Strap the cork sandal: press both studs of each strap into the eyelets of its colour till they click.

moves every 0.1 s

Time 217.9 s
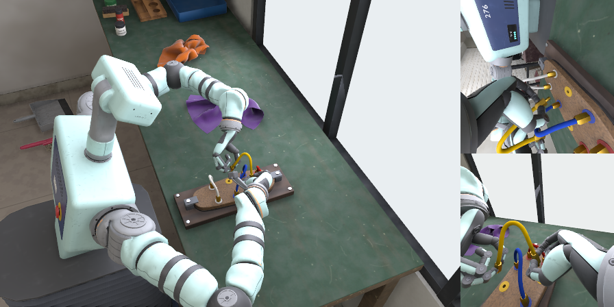C548 R515745450460563567586500551003t515527591i516548591m506537553e497708336 L501746457545568442579500561003t516473591i516453592m505462553e452725545

R500513500503500502500 L498511501493501494500
R500513500502500501500 L498511501493500494500
R499512500502500501500 L498509501493500495500
R498511500 L497508500495500496500
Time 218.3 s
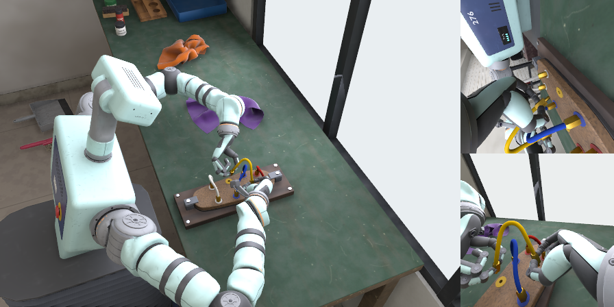C548 R515751450459559569586500551003t515527591i516548591m506537553e498712336 L501751457550558435579500561003t516473591i516454592m505462553e448734548

R499508500501501500500 L498507500497500497500
R499506500 L499506500
R498503501500500500500 L499503500
R498501501 L499501500
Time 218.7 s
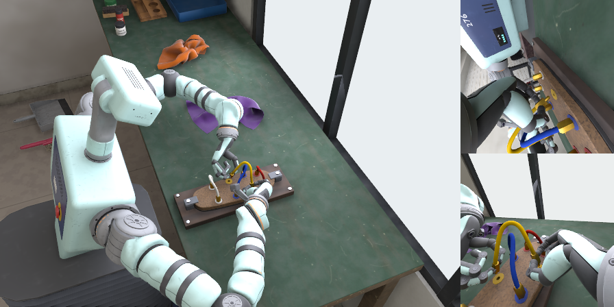C548 R515754450459559570586500551003t515527591i516548591m506537553e498714336 L501753457551556434579500561002t516473591i516454592m505462553e447737548

hold
hold
hold
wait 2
R499503502 L499501497
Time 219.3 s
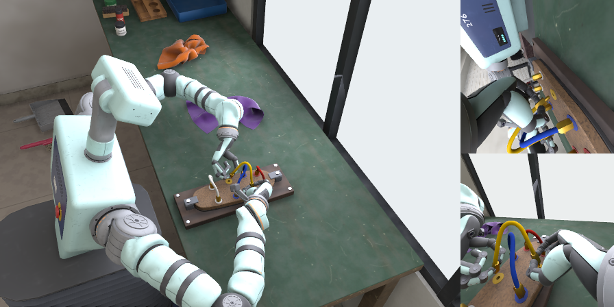C548 R515754450459559570586500551003t515527591i516548591m506537553e498714336 L501753457551556434579500561002t516473591i516454592m505462553e447737548

R500506503e505504506 L499503495
R500505502 L499503496
R499503501 L499503498
R498503500 L498503500
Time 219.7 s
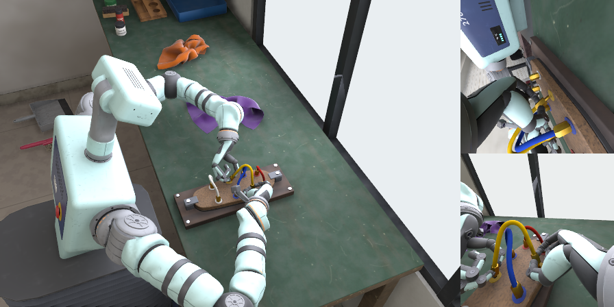C548 R516757450459559570586500551003t515527591i516548591m506537553e499716337 L501755455551556434579500561002t516473591i516454592m505462553e447738547

R498503500 L498503501
R499502500 L497501502498500498500
R500501499501500501500t500506497i501494497 L495500503496500497500
R500500499502500501500t499508497i501493497 L495500504494500496500
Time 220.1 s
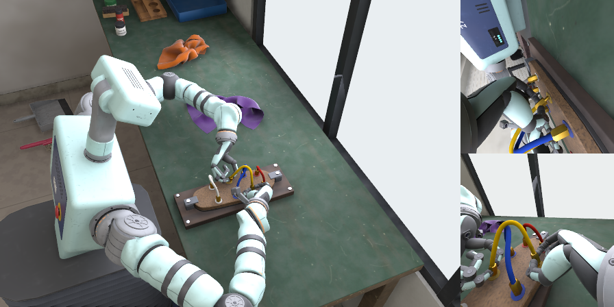C548 R516758450459558570586500551003t515527591i516548591m506537553e499716337 L500756456552554433579500561002t516473591i516454592m505462553e446740548

R500500499t499509496i501492496 L495500505494500495500
R500500499501500501500t500510495i502491496 L495500505494500496500
R500501499501500501500t500512494i502490495 L495501504495500497500
Rt500513493i502489494 L496501503497500498500
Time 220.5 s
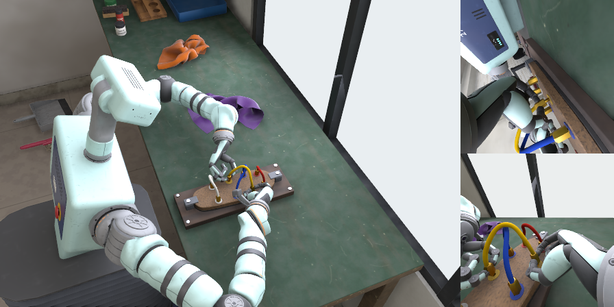C548 R516758450458556571586500551002t516527591i517547591m506537553e499716336 L499756457555543429579500561002t514473591i516454593m505462553e442744550

hold
hold
hold
hold
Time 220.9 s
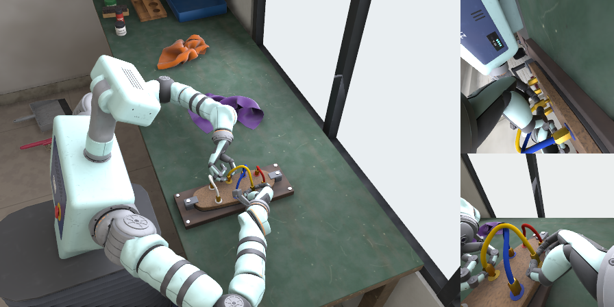C548 R516758450458556571586500551003t515527591i516548592m506537553e499717337 L499756457555542428579500561002t514473591i516453593m505462553e441745550

Rt501518489i503485489 L498501503t504483491i504517486
R500502499t502522486i504481486 L498502503t504478487i505521481
R500503499t502523485 L498503503t505478487
R500504499i504480485 L499504504t506477486i506522480
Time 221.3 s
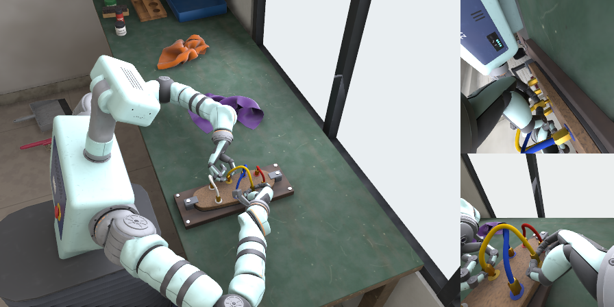C548 R516758450458556572586499551002t515527591i516548591m506537553e499717337 L499756457555542428579500561002t512472591i515453593m505462553e441745550

R500506499 L499505504
R500507499 L499507503t506477485i506522482
R501508499 L499508503
R501508498 L499506504
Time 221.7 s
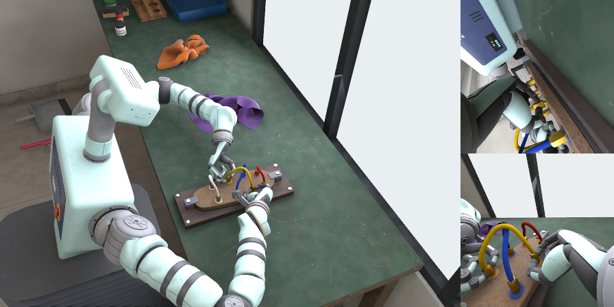C548 R516759450458555572586499551002t516528591i516548592m506537553e499718337 L499757457555542428579500561001t511472591i515453593m505462553e441746550

R500508498 L499507504
R500509498 L499508503
R501509498 L499509503
R501509498 L499510503
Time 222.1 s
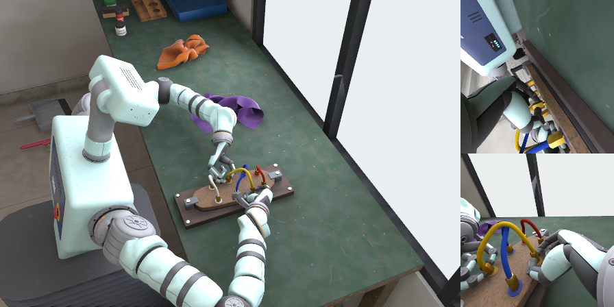C548 R516760450458555572586499551001t517529590i516548592m506537553e499719337 L498758457556542428579500561001t509471591i515453593m505462553e441746550

hold
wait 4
L500508503
L501509502
L501511502
